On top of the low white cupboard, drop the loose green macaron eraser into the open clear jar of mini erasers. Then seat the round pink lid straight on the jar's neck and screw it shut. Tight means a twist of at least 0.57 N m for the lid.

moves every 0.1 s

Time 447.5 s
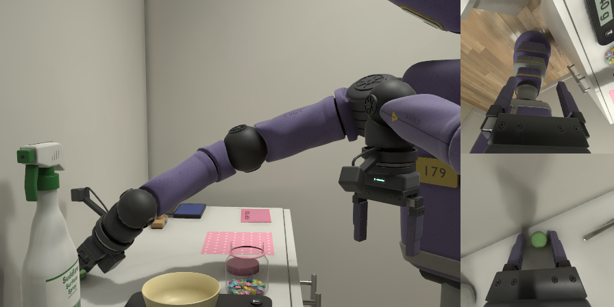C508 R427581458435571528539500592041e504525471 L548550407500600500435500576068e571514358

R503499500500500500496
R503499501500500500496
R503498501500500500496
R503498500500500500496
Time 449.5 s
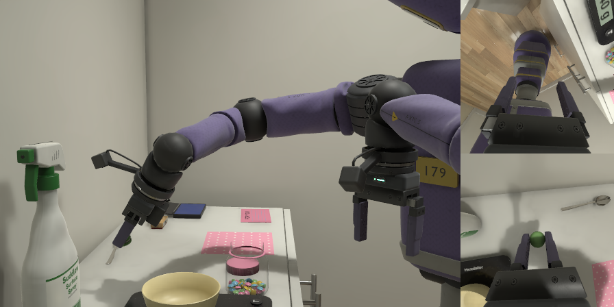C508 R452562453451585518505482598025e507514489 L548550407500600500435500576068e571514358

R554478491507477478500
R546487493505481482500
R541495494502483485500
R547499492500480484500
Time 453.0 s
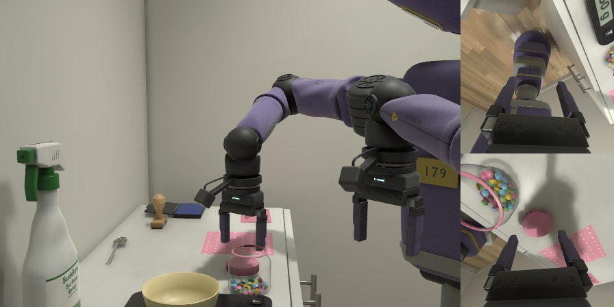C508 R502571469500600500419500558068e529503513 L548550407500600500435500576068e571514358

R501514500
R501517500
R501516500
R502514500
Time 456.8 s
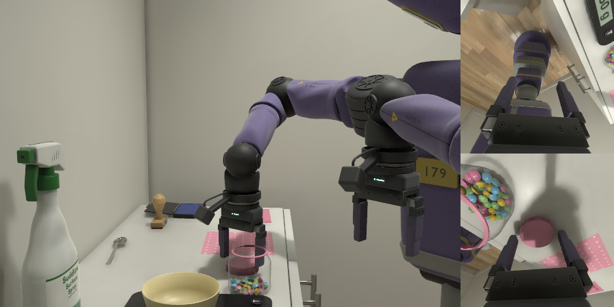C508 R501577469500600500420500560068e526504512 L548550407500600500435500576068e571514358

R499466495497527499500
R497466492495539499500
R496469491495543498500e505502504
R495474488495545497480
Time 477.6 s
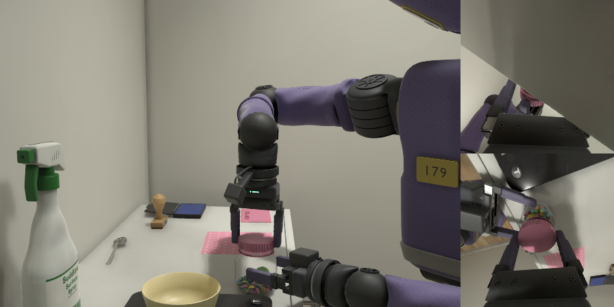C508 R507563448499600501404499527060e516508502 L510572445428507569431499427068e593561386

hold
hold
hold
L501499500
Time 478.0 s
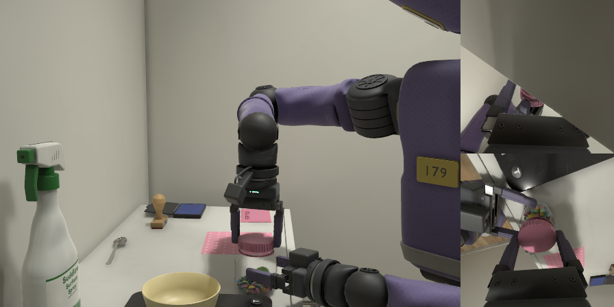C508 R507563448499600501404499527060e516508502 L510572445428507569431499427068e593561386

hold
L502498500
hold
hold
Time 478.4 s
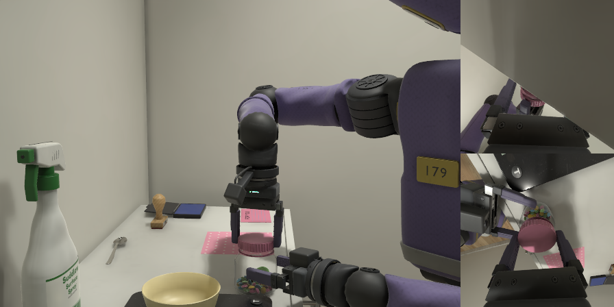C508 R507563448499600501404499527060e516508502 L510572445428507569431499427068e593561385

hold
hold
hold
R502504500500508500500 L498499502
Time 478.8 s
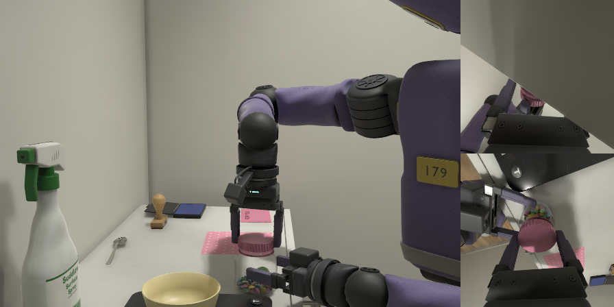C508 R507563448499600501404499527060e516508502 L510572445428507569431499427068e593561385

R502506500500518500500 L496499504500500500495
R502506500500533500500 L497499504
R502506500500546500500
R503506500500551500500 L499499501500500500505
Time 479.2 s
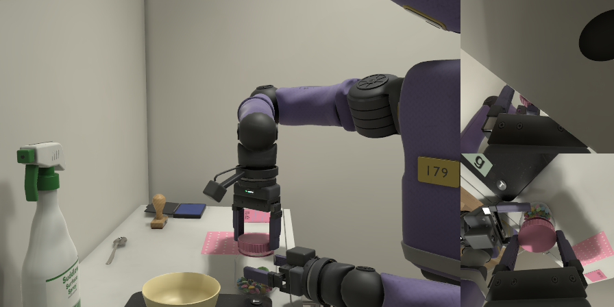C508 R507563448500600501426499568060e516508502 L509572446428507569431500428066e592561387

R503506500500552500500
R503506500500553500500
R503506500500553500500
R503506499500553500500
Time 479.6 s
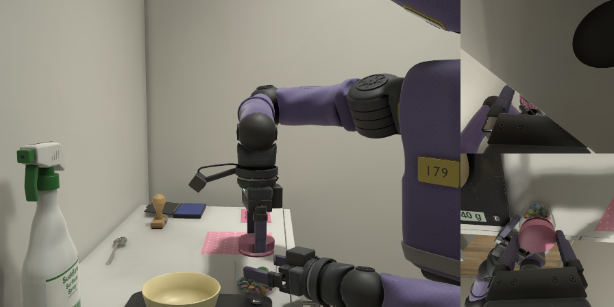C508 R507564448500600500497500600060e516508503 L509572446428507569431500428066e592561387

R503505499500553500500
R503505500500553500500
R503505500500553500500
R503505499500553500500
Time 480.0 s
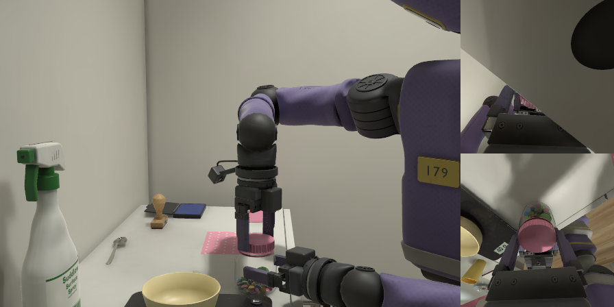C508 R507564448500600500570500571060e516508503 L509572446428507569431500428066e592561387

R503505499501553500500
R503505499500552500500
R503505500500552500500
R503505500500553499500
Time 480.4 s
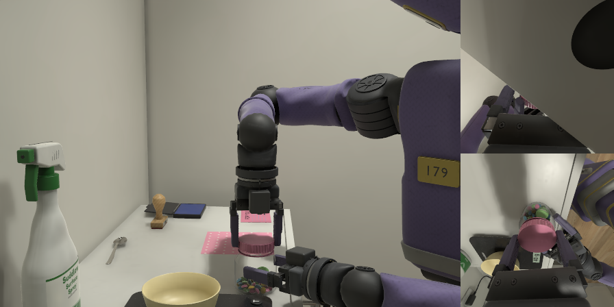C508 R507564448500600500600500500060e516508503 L509572446428507569431500428066e592561387

R503504499500553499500
R503504499500553499500
R503504499500553499500
R503504499500553499500 L499499502
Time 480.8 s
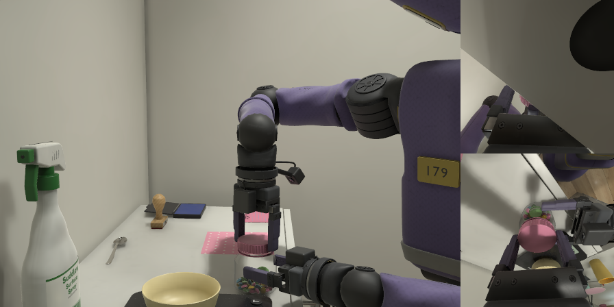C508 R507564448500600500569500427060e516508503 L509572446428507569431500428066e592561387

R503504499500550499500 L498499503
R503505499500538500500
R503506499500526499500 L497499504
R503506499500520499500
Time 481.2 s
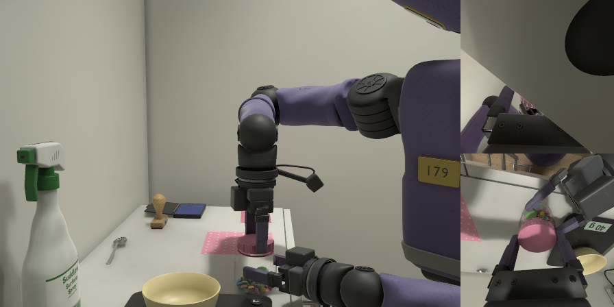C508 R507564448499600500517500401060e516508503 L509572446428507569431500428066e592561387

R503506499500519499500
R503506499499520499500
R504506499499520500500
R504506499500521499500
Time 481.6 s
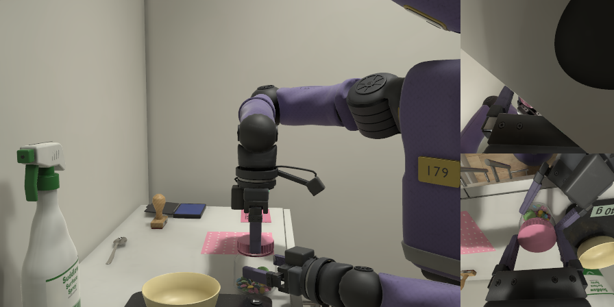C508 R507564448499600500490500400060e516508503 L509572447429507570430500428067e591560387

R503506498499520499500
R503506498499513499500
hold
hold
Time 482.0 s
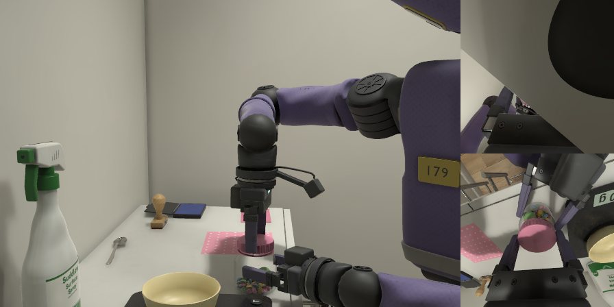C508 R507564448499600500474500403060e516508503 L509572447429507570430500429067e591560387

hold
hold
hold
hold
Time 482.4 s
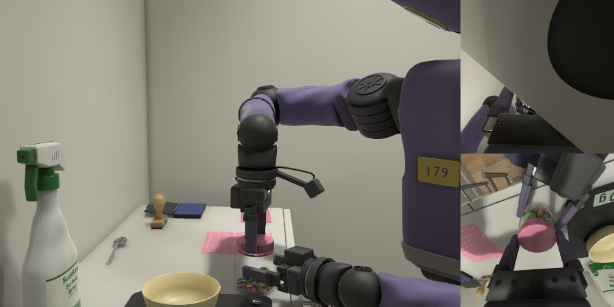C508 R507564448499600500474500403060e516508503 L509572447429507570430500429066e591560387

hold
hold
hold
hold
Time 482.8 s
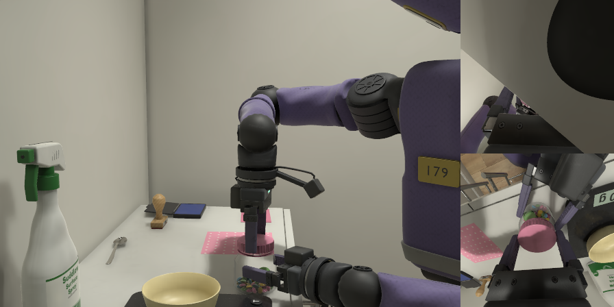C508 R507564448499600500474500403060e516508503 L509572447429507570430500429066e591560387

hold
hold
hold
hold
hold
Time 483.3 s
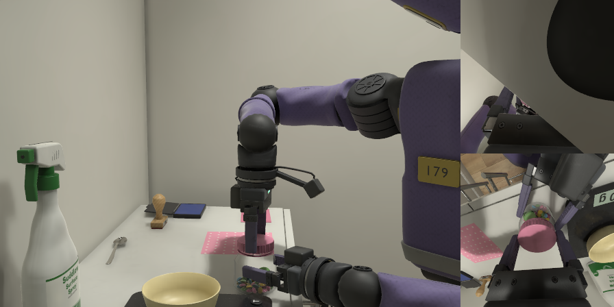C508 R507564448499600500474500403060e516508503 L509572447429507570430500429066e591560387

hold
hold
hold
hold
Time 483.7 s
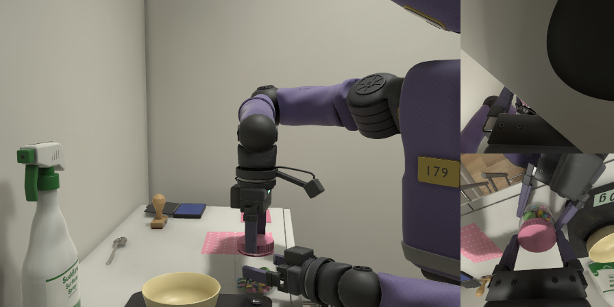C508 R507564448499600500474500403060e516508503 L509572447429507570430500429066e591560387

hold
hold
hold
hold
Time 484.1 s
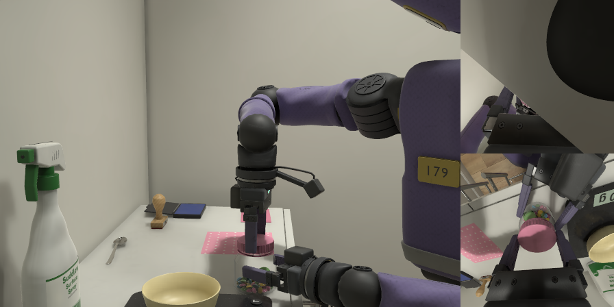C508 R507564448499600500474500403060e516508503 L509572447429507570430500429066e591560387

hold
hold
hold
hold
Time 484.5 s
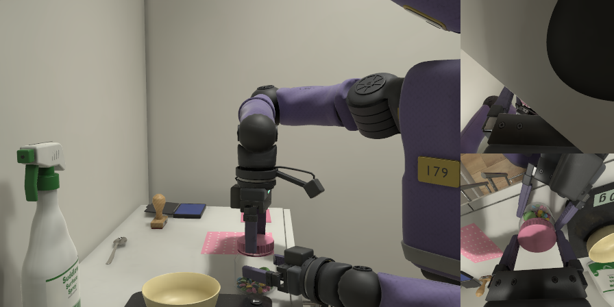C508 R507564448499600500474500403060e516508503 L509572447429507570430500429066e591560387

hold
hold
hold
hold
R503506498500501499500 L499499501500498500510
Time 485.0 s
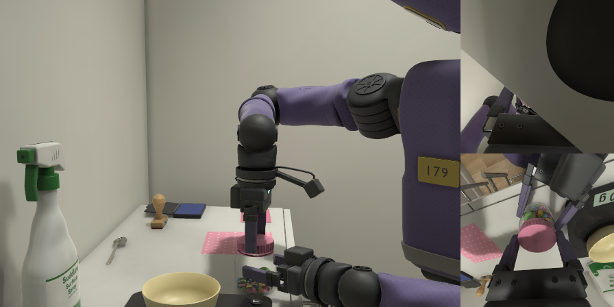C508 R507564448499600500474500403060e516508503 L509572447429507570430500429066e591560387

R503506498500500499500 L501499500
L505499496
L511500489
L519497481
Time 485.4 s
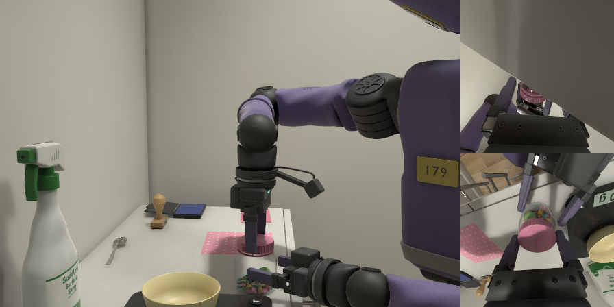C508 R507564448499600500474500403060e516509503 L512572444428508569431500428068e593560384

R503505498 L525494477
R503503498 L525489477
R503501499500499500510 L521485481
R502500500 L512489490501500501500
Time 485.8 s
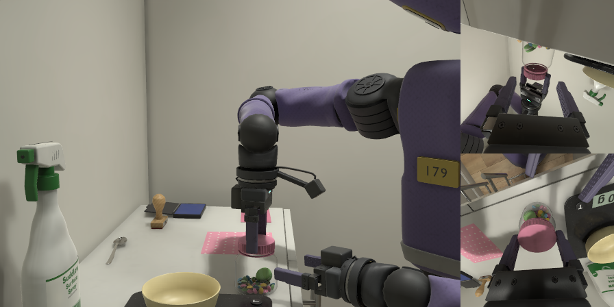C508 R507564448499600500475500403060e516509502 L521567434428507569431500427068e600556370

R502500500 L505495498
hold
R502498500 L502498501
R502490500
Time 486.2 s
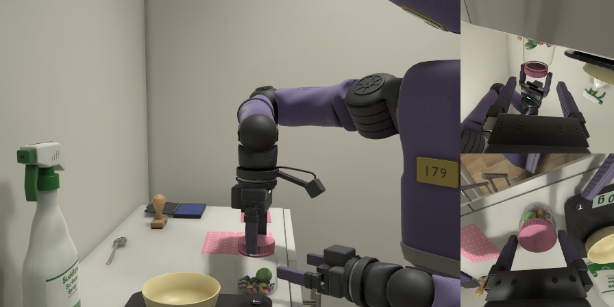C508 R507563448500600500475500403068e516509503 L522567434428507569431500428068e602557370

R502480500
R501468500
R501460500
R501464500
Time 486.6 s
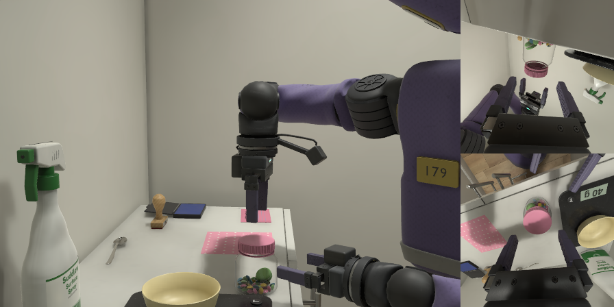C508 R507549448499600500475500403068e516506503 L522567434428507569431500428068e602557370

R502475500
R502487500
hold
R501499500
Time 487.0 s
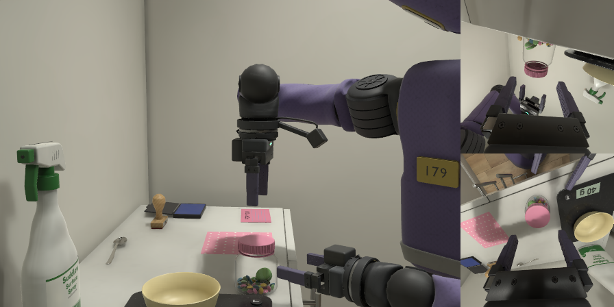C508 R508544448500600500475500403068e516506503 L522567434428507569431500428068e602557370

hold
hold
hold
hold
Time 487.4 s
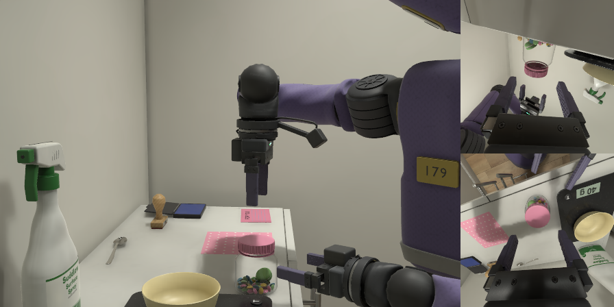C508 R507544448500600500475500403068e516506502 L522567434428507569431500428068e602557370

hold
hold
hold
hold
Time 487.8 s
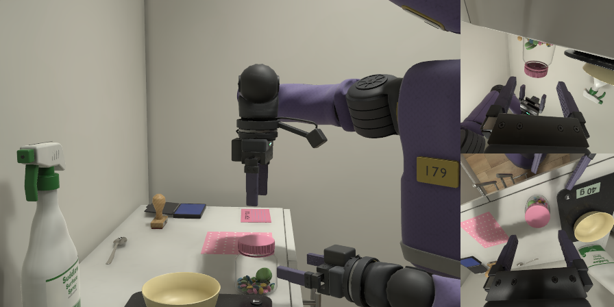C508 R507544448500600500475500403068e516506502 L522567434428507569431500428068e602557370

hold
hold
hold
